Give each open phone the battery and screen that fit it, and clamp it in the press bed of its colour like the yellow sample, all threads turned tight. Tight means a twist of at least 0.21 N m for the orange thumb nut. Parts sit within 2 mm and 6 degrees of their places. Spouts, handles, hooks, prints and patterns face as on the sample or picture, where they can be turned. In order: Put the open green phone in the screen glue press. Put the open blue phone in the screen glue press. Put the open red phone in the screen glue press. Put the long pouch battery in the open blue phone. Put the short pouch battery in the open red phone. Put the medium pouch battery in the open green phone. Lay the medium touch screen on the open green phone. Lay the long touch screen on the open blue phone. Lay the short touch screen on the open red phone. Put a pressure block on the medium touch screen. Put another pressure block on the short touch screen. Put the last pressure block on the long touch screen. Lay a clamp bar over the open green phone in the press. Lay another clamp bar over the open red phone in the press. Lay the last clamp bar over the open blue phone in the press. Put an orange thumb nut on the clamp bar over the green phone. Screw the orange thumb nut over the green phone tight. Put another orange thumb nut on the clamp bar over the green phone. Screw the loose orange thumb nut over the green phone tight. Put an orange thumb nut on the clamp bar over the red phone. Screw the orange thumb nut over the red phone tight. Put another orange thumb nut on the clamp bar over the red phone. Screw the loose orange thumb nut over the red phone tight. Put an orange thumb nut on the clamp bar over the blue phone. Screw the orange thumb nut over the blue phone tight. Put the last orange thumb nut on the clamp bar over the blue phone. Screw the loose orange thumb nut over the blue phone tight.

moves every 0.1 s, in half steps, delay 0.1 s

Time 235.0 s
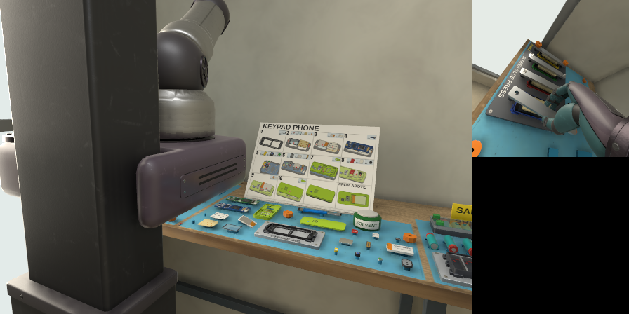C510 R407564500501600500418501557018t515529625i524563625m506563626r490543556l478542551e481451447

R476520509501476502500
R486518504501486502500
hold
hold
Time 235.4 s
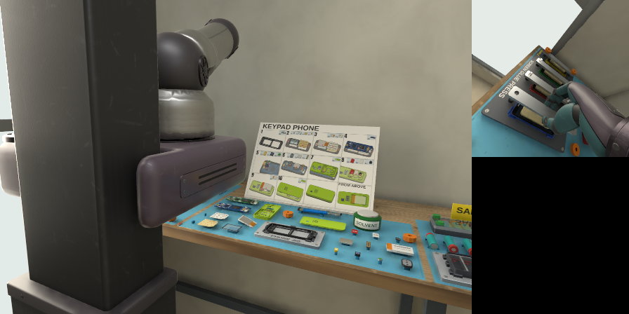C510 R402567502500600500410500543018t515529625i524563625m506563626r490543556l478542551e486462451

hold
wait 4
R499498498
R499502498500502500500
R497504499t503522493m500489495
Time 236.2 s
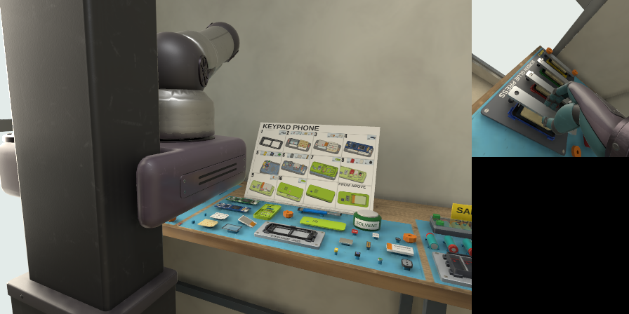C510 R402568502500600500409500542018t515529625i524563625m506563626r490543556l478542551e486464451

R499508498
R499508498
R501510497
R501510497
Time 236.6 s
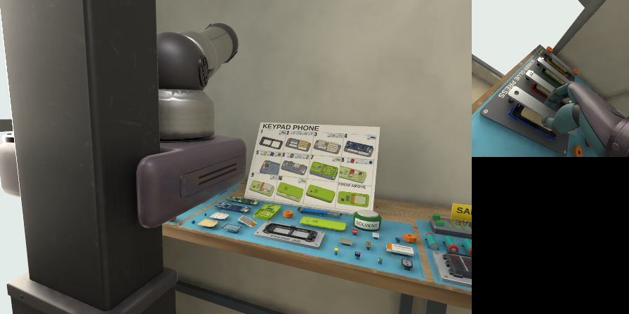C510 R401569503500600500410500543018t515529625i524563625m507563625r490543556l478542551e485464452

R501510497500502500500
R501510497
R499510498
R501512497500500500500
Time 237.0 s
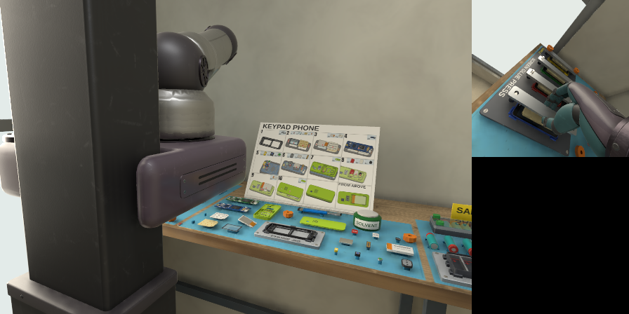C510 R401571502500600500410500543018t515529625i524563625m507563625r490543556l478542551e484465452

R501514497
R501514497
R501512497
R501510497
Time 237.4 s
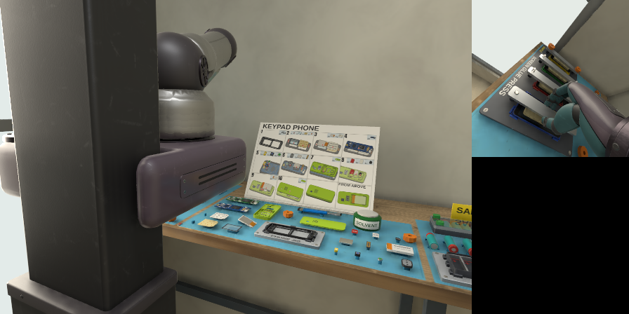C510 R401574503500600500410500543018t515529625i524563625m507563625r490543556l478542551e484467453

R501508497
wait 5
R504502498
R505500498
R506500499
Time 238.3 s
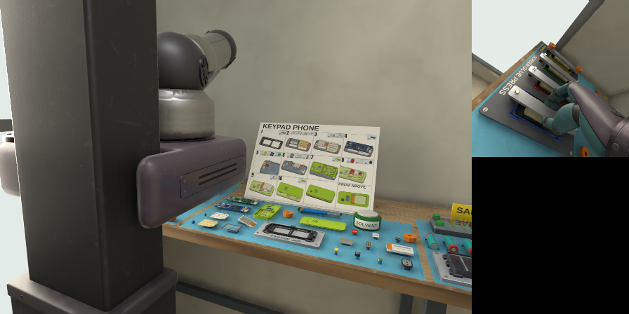C510 R401575503500600500410500543018t515529625i524562625m507563625r490543556l478542551e484468453

R505500498
R498498496
R493496494
hold
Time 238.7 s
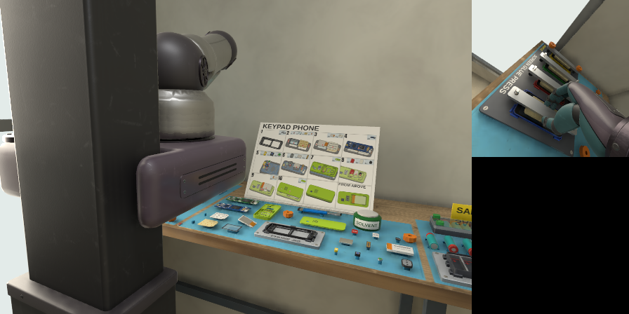C510 R402575503500600500410500543018t515529625i524563625m507563625r490543556l478542551e484468453

hold
R502498495
R504498494
hold
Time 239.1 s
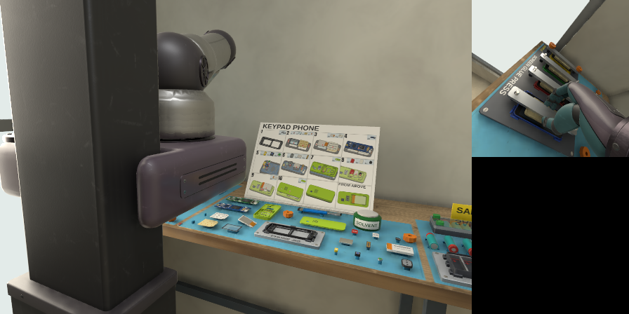C510 R401575502500600500410500543018t515529625i524562625m507563625r490543556l478542551e483468453

hold
R502498499
R497498503
R498498505
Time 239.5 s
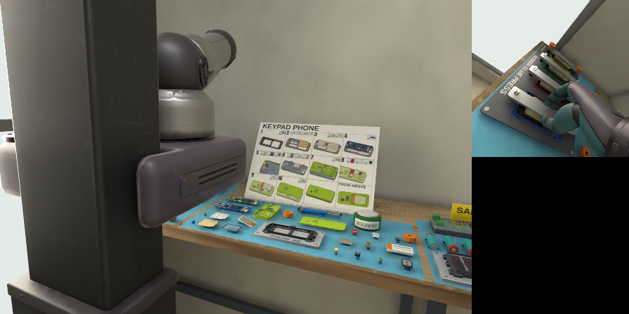C510 R401575502500600500410500543018t515529625i524563625m507563625r490543556l478542551e484468453

hold
R502496499
R501496497
R502498495
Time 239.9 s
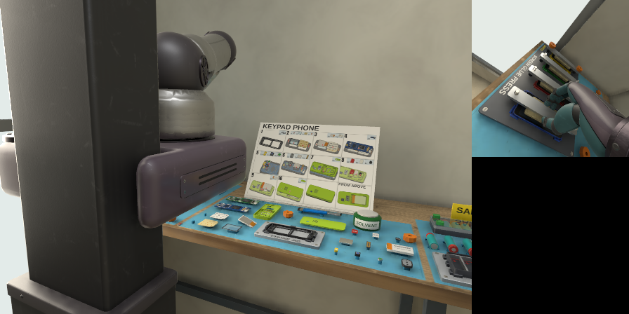C510 R401575503500600499410500543018t515529625i524562625m507563625r490543556l478542551e484469453

hold
hold
hold
hold
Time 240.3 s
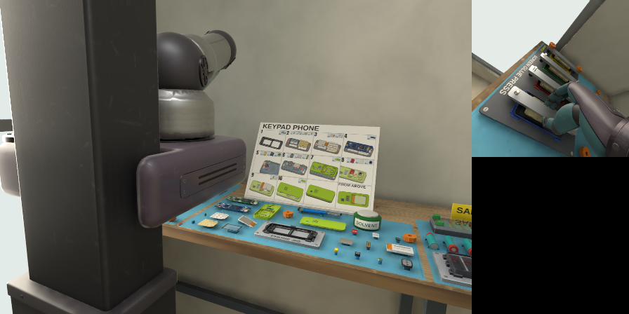C510 R401575502500600500410500543018t515529625i524563625m507563625r490543556l478542551e484468453

hold
Rt503517495i498492498m499492497
R501494497t501506499i499497499m500497499
R501490497t500499500i500501500m500501500
R501484497t500497500i501503500m500503500
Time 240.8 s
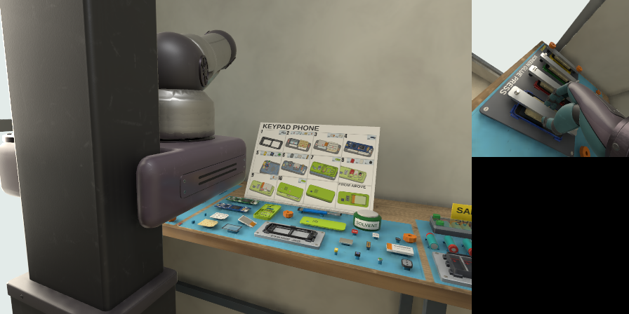C510 R401575502500600500410500543020t515528625i524563626m507563626r490543556l478542551e484468453

R501468497t500495500i500505500m500505500
R501452497t500494499i500506500m500506500r500499502l501498502
R499440498t500497499i499504500m500504500r500498506l500499502
R499438498r500500505l500498505
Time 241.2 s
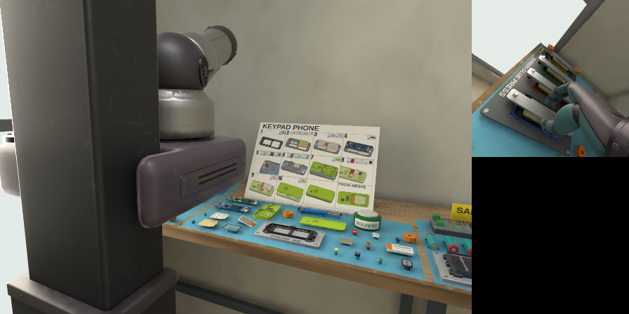C510 R401570502500600500410500543031t515523625i524569626m507569626r490542558l479541552e484466452

R499452498t500501500r500499503l500499504
Rt500501500r500500502
Rr500500502l500500502
Rr500500502
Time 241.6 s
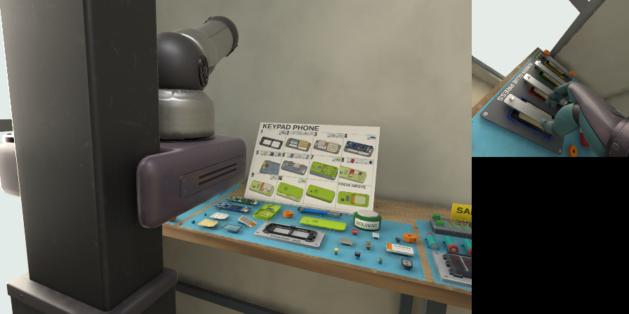C510 R401564503500600500410500543031t515523624i524570626m507570626r490541562l478540557e485461450

Rr500500502l501500502
Rr500500502
hold
Rt500497501i500505501m499496498
Rt500486502i498517502m498483486
Rt500474501i495527500m499476470r500499501
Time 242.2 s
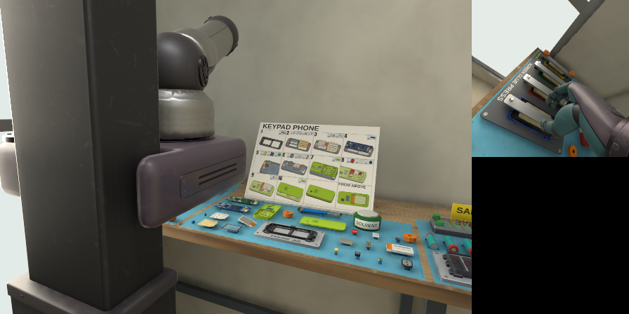C510 R401563503500600500410500543034t515521625i524573626m506567624r490541565l479539559e485460450

Rt500470498i495525498m501481461
Rt500479496i494518496m501490468l500500501
Rm501497483
Rm500498493
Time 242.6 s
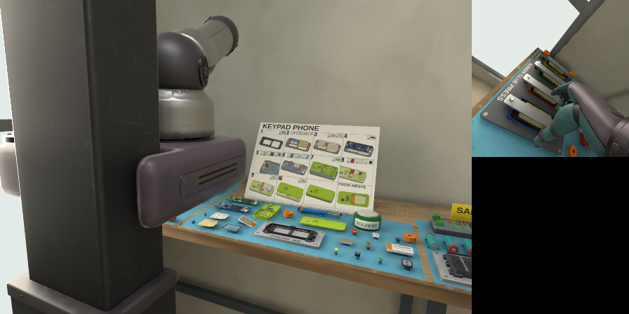C510 R401563503500600500410500543068t515490623i517603624m506543581r490540566l479539559e485460450

Rm500501495
hold
Rt500499500m500501498
hold
R503498497t500513502i499488502
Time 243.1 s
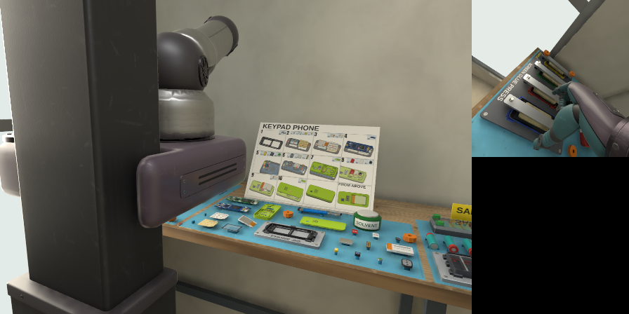C510 R401563503500600500410500543071t515488623i516605624m506544574r490540566l479539560e485460450

R509494496t500518502i499482502
R521490493500502500500i500484501
R551490486500504500500t500511500i500488500
R582492478500506500500t500511500i500489500
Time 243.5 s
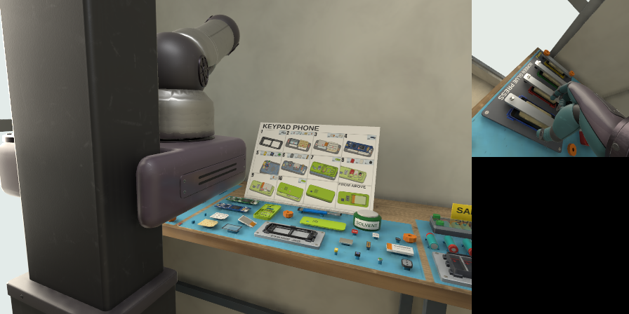C510 R403563502500600500410500544045t515505625i515587625m506544574r490540566l479539560e486460450

R616496469500510500500t500513500i500488500
R636498465500512500500t500511500i500495500
R646498460500512500500t500502500i500495500
R650498458500514500500t500502499i500493499r500500499l500500499
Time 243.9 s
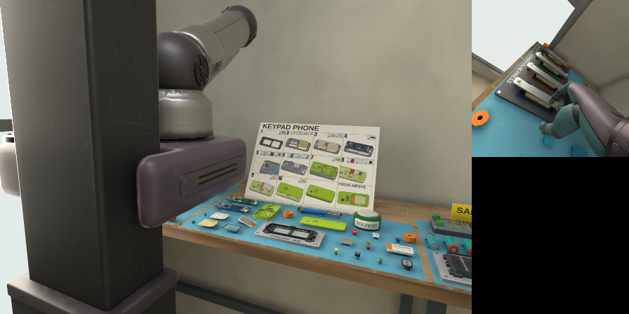C510 R419562498500600500412500548026t515518625i515576625m506544574r490540566l479539560e497456445

R651498456500514500500t500502500i500497500r500500499l500499500
R651498456500514500500t501508499i501494499m500500499l500500499
R650498454500516500500t500499500i500501500m500500501r500500501l501500500
R650500454500516500500t500499500i500502500m500500501
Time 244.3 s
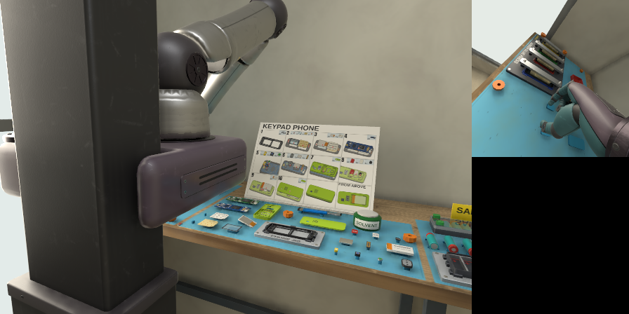C510 R442562492500600500416500554019t515522624i516570625m506543573r490540565l478539559e514452436

R649500452500516500500
R651500451500516500500
R650500449500516500500
R650498449500516500500
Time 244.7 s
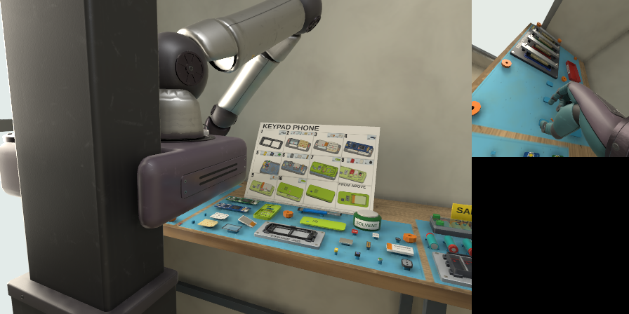C510 R465562485500600500421500561023t515520624i515573625m506543575r490540566l479539559e530452422

R648498448500518500500
R648500448499518498500
R647500446499518498500e568526375
R647500446499518498500e560530372
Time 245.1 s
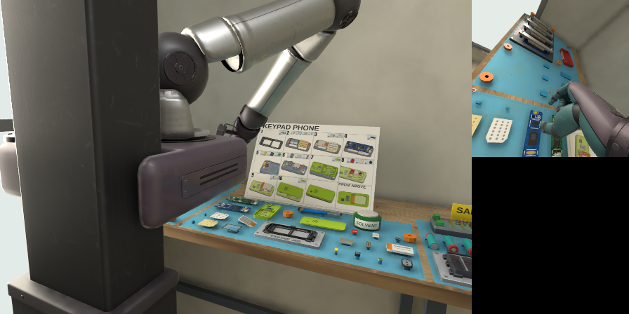C510 R488562477500600500427500569023t515520624i515573625m506543575r490540566l479539559e543454404

R646498445498518501500e551534371
R648498444500518500500
R645498443500518500500
R646500440500518500500
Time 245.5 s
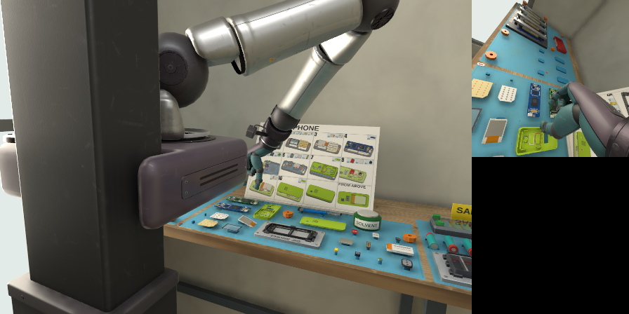C510 R510562469500600500434500575023t515520624i515573625m506543575r490540566l479539559e551459384

R644500439500518500500
R644500439500518500500
R643500437500516500500
R643498437500516500500
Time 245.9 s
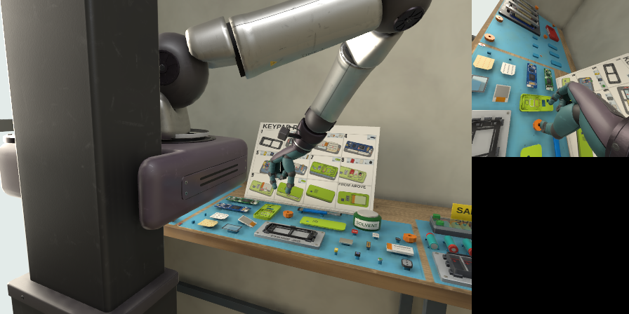C510 R533562460500600500442499581023t515520624i515573625m506543575r490540566l479539559e554463367

R642498435499516498500
R642498435499516498500
R641500434499516498500e498532442
R641500434500516500500e498536448
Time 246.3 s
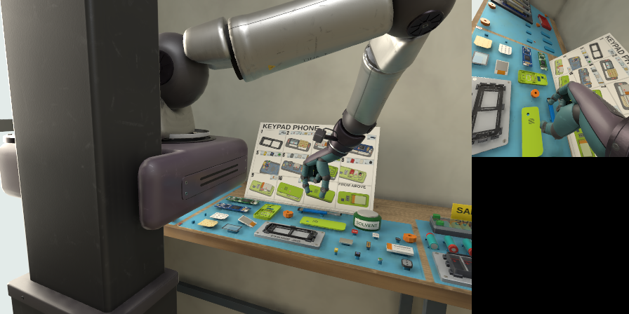C510 R555562451500600500449500586023t515520624i515573625m506543575r490540566l479539559e554468355

R639498433500516500500e500538456
R638498431500516500500
R638498431500516500500
R637500429500514500500
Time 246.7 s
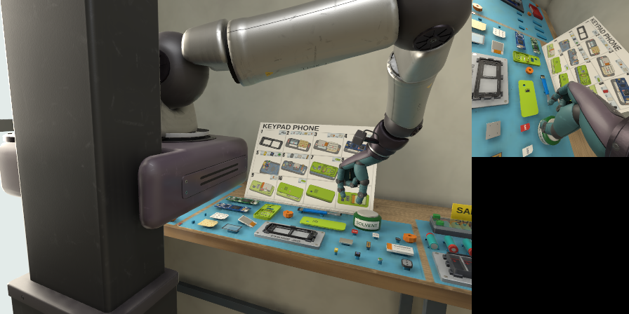C510 R576562440500600500456499590023t515520624i515573625m506543575r490540566l479539559e554473347

R637504429499514498500
R631512430499512498500
R608522442499510498500
R580532455
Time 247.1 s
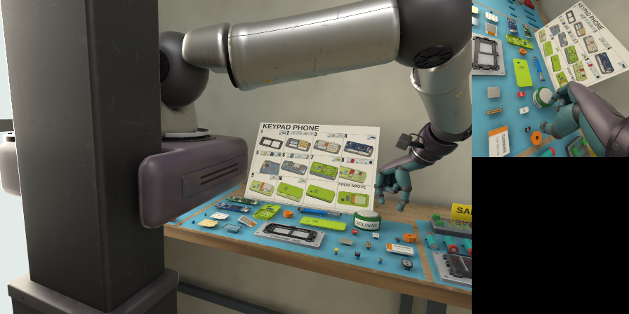C510 R597563430500600500463499593023t515520624i515573625m506543575r490540566l479539559e555479346

R549532473
R524528485e503530507
R508518494e501520502
Re500510500
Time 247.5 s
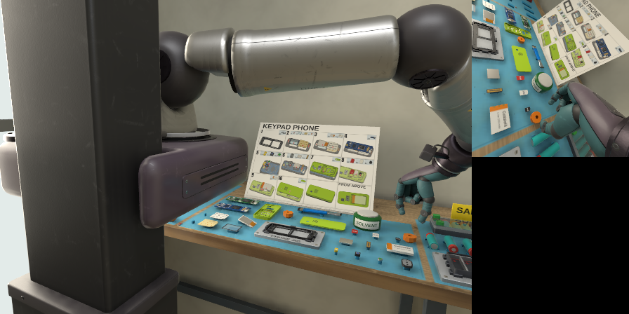C510 R606568425500600500464500593023t515520624i515573625m506543575r490540566l479539559e556485348

R499502498
hold
R498498501500502500500
hold
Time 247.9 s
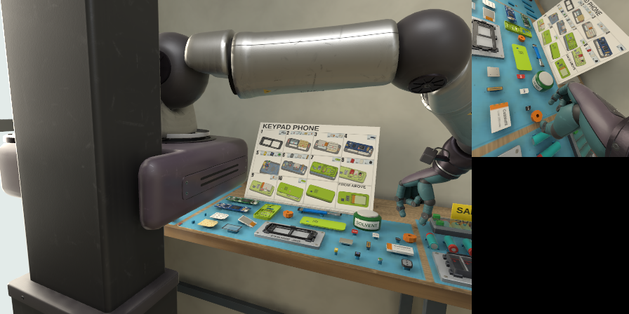C510 R606569425500600500464500593023t515520624i515573625m506543575r490540566l479539559e556486348

hold
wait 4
R496498500
hold
hold
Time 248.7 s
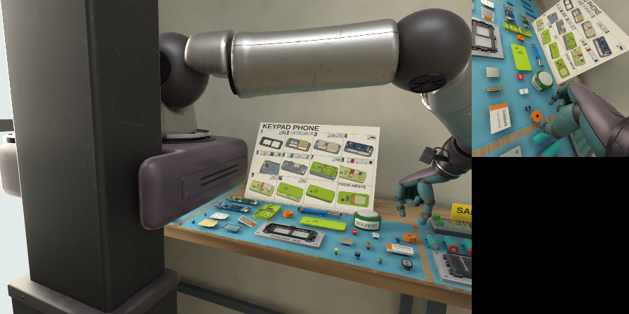C510 R606569425500600500465500594023t515520624i515573625m506543575r490540566l479539559e556486348

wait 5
R497506497
R498518495
R498540495
R498558495
